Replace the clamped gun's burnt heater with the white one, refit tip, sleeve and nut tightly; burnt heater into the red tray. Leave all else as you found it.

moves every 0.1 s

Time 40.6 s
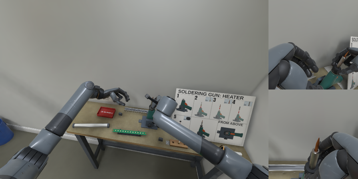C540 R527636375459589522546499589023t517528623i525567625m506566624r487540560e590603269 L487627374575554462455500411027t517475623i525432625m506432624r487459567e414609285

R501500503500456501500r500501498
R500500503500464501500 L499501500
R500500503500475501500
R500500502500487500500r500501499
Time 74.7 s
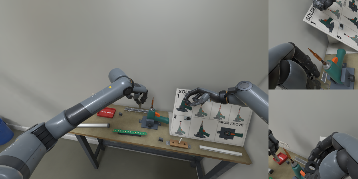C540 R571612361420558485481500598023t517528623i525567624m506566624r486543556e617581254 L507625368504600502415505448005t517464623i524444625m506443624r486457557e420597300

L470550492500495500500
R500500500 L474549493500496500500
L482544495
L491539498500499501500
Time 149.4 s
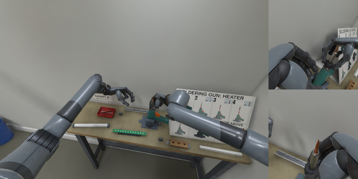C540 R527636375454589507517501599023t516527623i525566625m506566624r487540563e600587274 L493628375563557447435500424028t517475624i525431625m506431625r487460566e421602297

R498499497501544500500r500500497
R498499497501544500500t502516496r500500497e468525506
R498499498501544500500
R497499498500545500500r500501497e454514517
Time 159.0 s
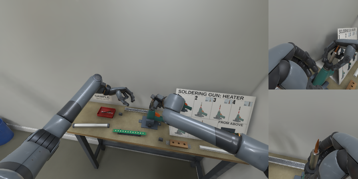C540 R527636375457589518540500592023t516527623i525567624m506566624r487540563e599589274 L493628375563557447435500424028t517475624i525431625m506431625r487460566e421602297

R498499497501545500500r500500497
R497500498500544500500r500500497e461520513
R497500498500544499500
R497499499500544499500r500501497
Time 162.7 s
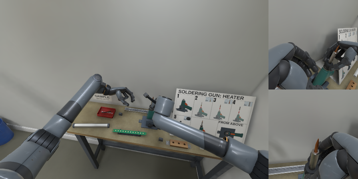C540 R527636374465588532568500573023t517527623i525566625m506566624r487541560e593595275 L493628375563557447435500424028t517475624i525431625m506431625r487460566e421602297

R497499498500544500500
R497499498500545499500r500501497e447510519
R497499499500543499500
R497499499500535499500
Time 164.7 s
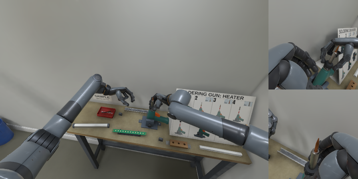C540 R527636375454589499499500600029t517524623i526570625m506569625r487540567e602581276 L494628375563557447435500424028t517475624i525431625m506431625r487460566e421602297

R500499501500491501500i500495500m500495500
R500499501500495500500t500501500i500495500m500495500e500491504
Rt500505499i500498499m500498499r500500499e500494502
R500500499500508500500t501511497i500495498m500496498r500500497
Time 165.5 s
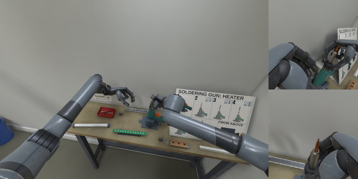C540 R527636375457589518541501591023t516527623i525567625m506566624r487540562e599588274 L494628375563557447435500424028t517475624i525431625m506431625r487460566e421602297

R498499497501545500500r500500497
R498499498501544499500r500500497e462520513
R497499498500544499500
R497499499500544500500t503516496r500501498
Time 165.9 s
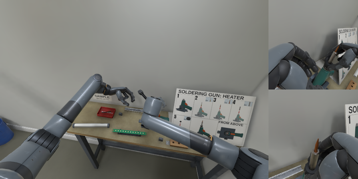C540 R527636374477588541588500547023t516527623i525566625m506566624r487540559e584598279 L494628375563557447435500424028t517475624i525431625m506431625r487460566e421602297

R497499499500543500500e445504518
R497499499500536499500
R498499500500525499500r500501499
R499499499500513499500
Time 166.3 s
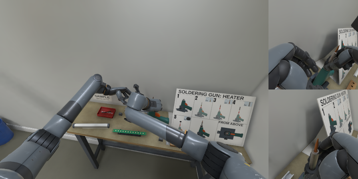C540 R527636374498588547600500503023t516527623i525566625m506566624r487542557e564599284 L494628375563557447435500424028t517475624i525431625m506431625r487460566e422602297

hold
R500499500499501500500 L500499499
hold
R500499500500500500500
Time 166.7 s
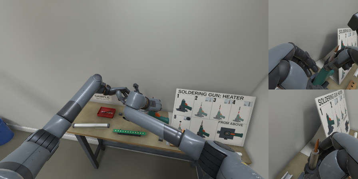C540 R527636374500589547600500501023t517527623i525566625m506566624r487542557e562599285 L493628375563557447435500424028t517475624i525431625m506431625r487460566e421602297

Rt502512497i500494498m500495498
R500499500500499500500t501504499i500498499m500498499 L500500500
R500499500500497500500t500499500i500501500m500501500
R500500500500490500500t500499500i500501500m500501500
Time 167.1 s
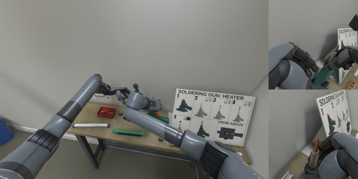C540 R526636374498588547600500505026t516525623i525567625m506567624r487542557e563599285 L493628375563557447435500424028t517475624i525431625m506431625r487460566e421602297

R501500500500481500500t500498500i500502500m500502500
R503500500500471500500t500498500i500502500m500502500e542500490
R503500501500463501500t500497500i500502500m500502500
R503501501500459501500t500498500
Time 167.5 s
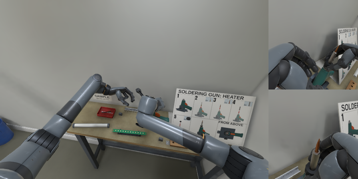C540 R527636375477588541587500549031t516523623i526570625m506570624r487542557e578599281 L493628375563557447435500424028t517475624i525431625m506431625r487460566e421602297

R503500501500458500500t500499500i500502500m500501500r500499503e548487483
R504500501500458500500m500501500r500499505
R503500502500459501500r500498506
R502500502499458501500m500501500r500499506e529473495
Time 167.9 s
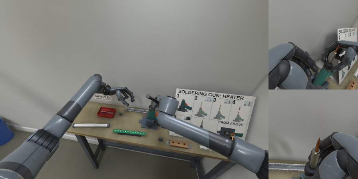C540 R527637375458589520542500591033t516522623i526571625m506571624r487540563e596592274 L493628375563557447435500424028t517475624i525431625m506431625r487460566e421602297

R502500503499459501500
R503499503500467501500r500500503 L500500500
R502498503500477501500t500502500i500497500m500498500
R501499502500485501500t500505500i500495500m500495500
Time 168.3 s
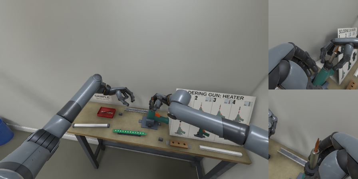C540 R527636375453589499499500600030t516523623i526570625m506570624r487540566e602580277 L493628375563557447435500424028t517475624i525431625m506431625r487460566e421602297

R500499501500491501500
R501499501500495500500t500504500i500495500m500495500
Rt501502500i500498500m500499500
R501500499500508500500t501508498i500496499m500497499r500500498
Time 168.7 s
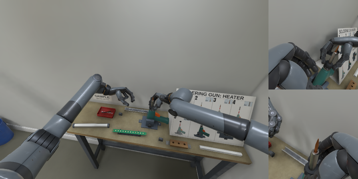C540 R527636375453588497493500600026t517525624i525567625m506567625r487540566e602577278 L493628375563557447435500424028t517475624i525431625m506431625r487460566e421602297

R500500498500519500500t501515496i500494498m500494497r500500497
R499500497500530500500t501517495i499493497r500500497e495527490
R499500497500539500500t502517495i499491497m500492497r500500497
R499500497500543500500t502516496r500500497e478530499
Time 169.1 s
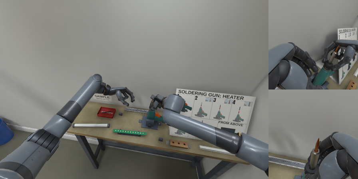C540 R527637375457588518541501591023t516527623i525567624m506566624r487540562e599588274 L493628375563557447435500424028t517475624i525431625m506431625r487460566e421602297

R498499497501544500500r500500497
R498499498501545499500r500500497e462520513
R498499498500545499500
R497499498500544499500m500493498r500501498
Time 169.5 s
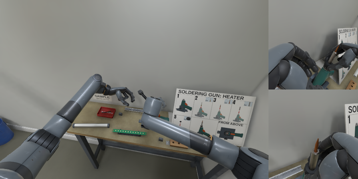C540 R527636374478588541588500547023t516526623i525566624m506565624r487540559e584598279 L493628375563557447435500424028t517475624i525431625m506431625r487460566e421602297

R497499499500542500500e445505518
R497499499500535500500
R498499499500525499500t502513497i500494499m500495498r500501499
R499499500499513499500t501504499i500498499m500498499r500500499
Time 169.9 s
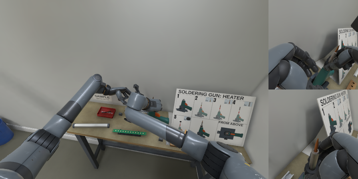C540 R527637374499588547600500503023t516527623i525566624m506566624r487542558e564599284 L493628375563557447435500424028t517475624i525431625m506431625r487460566e421602297

R500499500499502500500t500499500i500501500m500501500r500499501
R501499499500490500500t500499500i500501500m500501500r500499501
R501500500500481500500t501498500i500502500m500502500
R502500500500471500500t501498500i500502500m500502500e542498491
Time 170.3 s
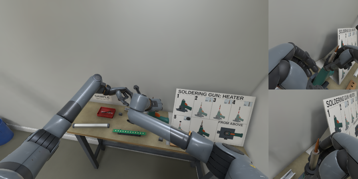C540 R526636375490588546598500521028t516524623i525568624m506568625r487541558e568599283 L493628375563557447435500424028t517475624i525431625m506431625r487460566e421602297

R503500501500463500500t500498500i500502500m500502500
R503501501500459501500i500501500
R503501501500458501500e548488482
R503499501500457500500m500501500r500500503
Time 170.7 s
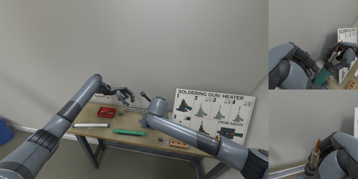C540 R527637375466589532568499573031t516523623i526570624m506570624r487541559e588596277 L493628375563557447435500424028t517475624i525431625m506431625r487460566e421602297

R502499501500457500500t501500500i500501500r500500505
R501500502499458501500m500501500r500499506e528474495
R502500503499460501500i500501500r500500505
R502499503500467501500
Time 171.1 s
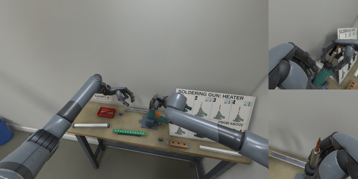C540 R527637375455589506515500599032t517523623i526571624m506571625r487540565e600585275 L493628375563557447435500424028t517475624i525431625m506431625r487460566e421602297

R502498503500476501500t500503500i500498500m500497500r500500502 L500500500
R502499502500484501500t500505500i500496500m500495500r500500501
R501499501500490501500i500496500m500495500
R501499500500495500500t500499500i500496500m500495500
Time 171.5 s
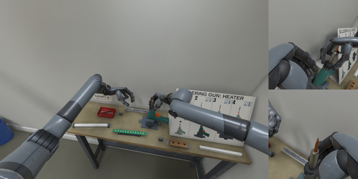C540 R527636375453588496493500600026t517525624i525568625m506567625r487540567e602577278 L493628375563557447435500424028t517475624i525431625m506431625r487460566e421602297

R500499500500499500500t500503499i500499499m500499499
R500500499500508500500t501510498i500496499m500496498r500500498
R500500498500518500500t501517496i500494498m500494497r500500497
R499500496500530500500t502517496i499493499m500494498r500500497e496527490
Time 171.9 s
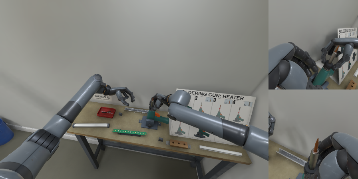C540 R527637375454589504511501599023t516527623i525567624m506566624r487540564e602581276 L493628375563557447435500424028t517475624i525431625m506431625r487460566e421602297

R498500497500539500500i499492498m500493497r500500497e488531493
R498500497501544500500i499491498m500492497r500500497
R498500498501545500500r500500497e469527506
R497499498500544500500t502516496m500493498r500500497
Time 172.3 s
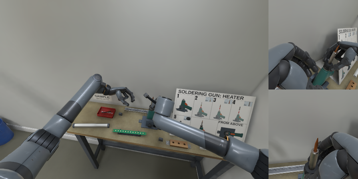C540 R527637374465588532568500573023t516527623i525567624m506565624r487540561e594594276 L493628375563557447435500424028t517475624i525431625m506431625r487460566e421602297

R497499499500544499500
R497500499500544499500r500501497e448510519
R497500499500543499500
R497499500500535499500
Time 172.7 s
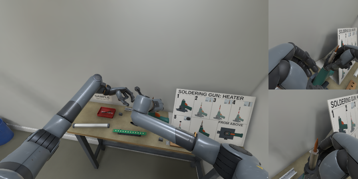C540 R527637374491588546598500519023t516527624i525566624m506565624r487541557e573599283 L494628375563557447435500424028t517475624i525431625m506431625r487460566e421602297

R498499500500525499500t503517495r500501499
R499499500499514499500
R500500500499505500500
hold
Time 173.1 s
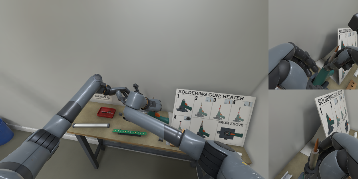C540 R527637374500588547600500501023t516527623i525566624m506565624r487542557e562599285 L493628375563557447435500424028t517475624i525431625m506431625r487460566e421602297

hold
R501500500500499500500t503513497i500494498m500495498r500501500
R501500501500497500500t501504499i500498499m500498499r500501500
R501500501500490500500t500499500i500501500m500501500r500499500
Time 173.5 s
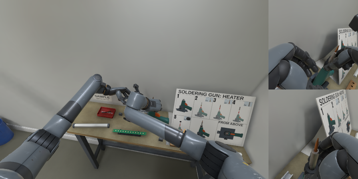C540 R527637374498588547600500505024t516526623i525567624m506566624r486543557e563599285 L494628375563557447435500424028t517475624i525431625m506431625r487460566e421602297

R502500500500481500500t500499500i500501500m500501500r500499500e529500495
R503500501500471500500t500499500i500502500m500502500
R503500501500463500500t500498500i500503500m500502500 L500500500
R503500501500459500500t499498500m500503500e551491484
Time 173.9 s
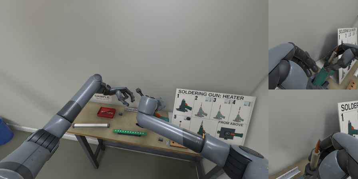C540 R527636375478588541587499549030t516523624i526570624m506568624r487542557e579598281 L493628375563557447435500424028t517475624i525431625m506431625r487460566e421602297

R503501500500458501500m500502500
R502500501500458501500
R502499502500457501500t501500500m500501500r500499502e535479489
R501500502499457501500r500499505
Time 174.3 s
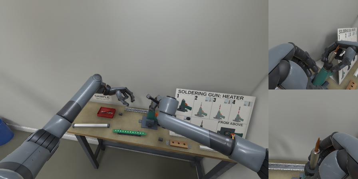C540 R527637375458589519542500591032t516522624i526571624m506570624r487541558e596591275 L493628375563557447435500424028t517475624i525431625m506431625r487460566e421602297

R501500503499459501500r500499505
R502499503500467501500r500499506
R502497503501476501500t500503500i500498500m500498500r500500506e506472509
R501499501500484501500t500505500i500496500m500495500r500500504
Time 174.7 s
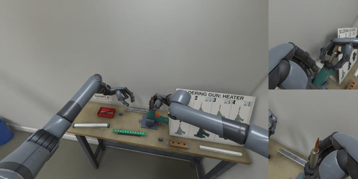C540 R527637375453588499499500600029t517524624i526570624m506570624r487540566e602579277 L493628375563557447435500424028t517475624i525431625m506431625r487460566e421602297

R501499501500491500500t500505500i500496500
R501499501500495500500t500499500i500496500m500495500
R501499500500499500500t500503499i500499500m500499500 L501500500
R500500499500508500500t501511497i500497499m500497498r500500498
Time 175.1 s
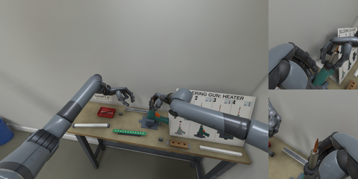C540 R528637375453588497494500600026t517525624i525567625m506566625r487540566e602576278 L494628375563557447435500424028t517475624i525431625m506431625r487460566e421602297

R500501497500518500500t502517495i500494498m500495497r500500497
R499500497500530500500t502518496i499493498m500494498r500500497 L500499499
R499500497500539500500t502516496i499492498m500493498r500500497e487533493
R498499497501543500500r500500497
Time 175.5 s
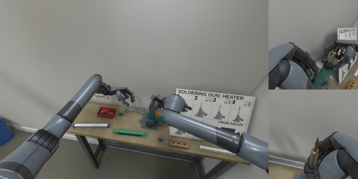C540 R527637375457588518540501592023t516528623i525568624m506566624r487540562e600587275 L493628375563557447435500424028t517475624i525431625m506431625r487460566e421602297

R498500498501545500500i499491498r500500497e470526507
R498500498500545500500r500500497
R497499499500544499500
R497499500500544499500i499492498r500501497e447510520
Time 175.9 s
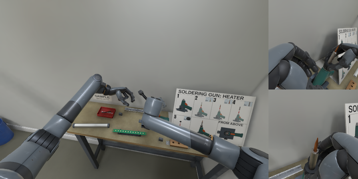C540 R527637374477588541588501547023t516527623i525567624m506566624r487540559e584597279 L493628375563557447435500424028t517475624i525431625m506431625r487460566e421602297

R497499500500543499500
R497499500500535499500
R498499500500526499500t503513497i500495498m500495498r500501499
Rt501504499i500498499m500498499r500500501
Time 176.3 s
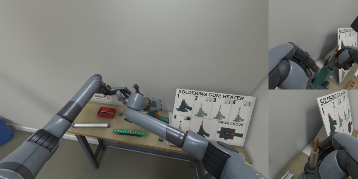C540 R527637374499588547600500503023t515527623i525567624m506566624r487542557e565599285 L494628375563557447435500424028t517475624i525431625m506431625r487460566e421602297

R501499501500502500500t500499500i500501500m500501500
R502499500500491500500t500499500i500501500m500501500
R502500500499481500500t500499500i500502500m500502500e528499495
R503501501499471500500t500498500i500503500m500503500
